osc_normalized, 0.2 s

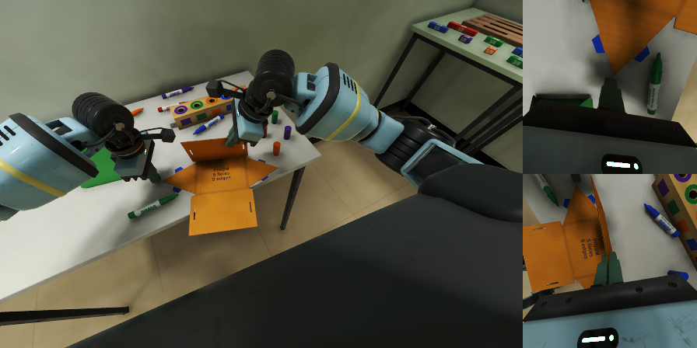R 549 -83 89, 27 42 -87, 95 -24 18, 1. L 568 133 15, -1 1 -100, -96 26 1, 0. Base. Camera 200 -26 469, 50 -20 -84, -38 -93 0

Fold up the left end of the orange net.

[0.000, 0.000, 0.000, 0.000, 0.000, 0.000, 1.00, -0.002, -0.003, -0.022, 0.000, 0.000, 0.000, 1.00, 0.000, 0.000, 0.000]
